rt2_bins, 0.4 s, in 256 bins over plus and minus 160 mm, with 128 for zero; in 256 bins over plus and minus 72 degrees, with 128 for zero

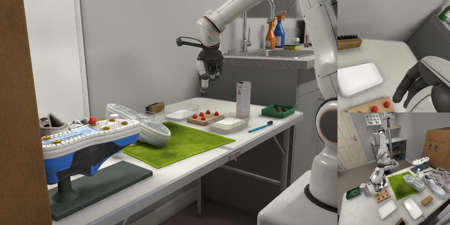R 668 -281 824, -1 1 -100, 64 -77 -1, 9, tips 24 45 155, 25 89 157, 9 62 105, -14 57 93, -30 55 85. Base. Camera -112 767 1072, 66 -71 -24, -74 -67 -3

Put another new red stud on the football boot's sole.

0 137 78 99 128 128 125 239 128 128 128 128 128 128 128 128 128 128 128 128 128 128 128 128 128 128
